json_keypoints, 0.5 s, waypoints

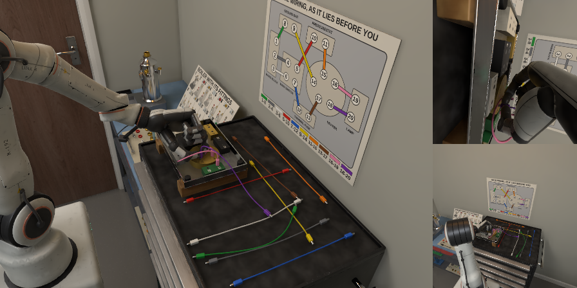R 541 103 80, 36 -78 -52, 91 42 1, 0, tips 21 55 154, 27 79 158, 9 64 89, -14 61 80, -31 59 72. Base. Camera 238 -651 740, 34 72 -60, 91 -42 0
{"arm": {"points": [497.6, 196.6, 141.5, 531.7, 99.2, 79.4, 549.9, 107.5, 79.6], "thumb": [21.2, 54.7, 153.9], "index": [27.5, 79.2, 157.5], "middle": [9.1, 63.9, 89.4], "ring": [-14.1, 61.3, 79.6], "little": [-31.2, 59.3, 72.2]}, "base": [0.0, 0.0, 0.000]}

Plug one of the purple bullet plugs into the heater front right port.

{"arm": {"points": [496.1, 194.4, 136.1, 529.6, 96.7, 74.2, 547.8, 105.1, 74.2], "thumb": [26.4, 70.3, 146.1], "index": [29.5, 60.8, 147.0], "middle": [9.1, 64.1, 90.0], "ring": [-14.3, 61.6, 79.3], "little": [-31.1, 59.1, 72.2]}, "base": [-0.1, -0.1, 0.000]}
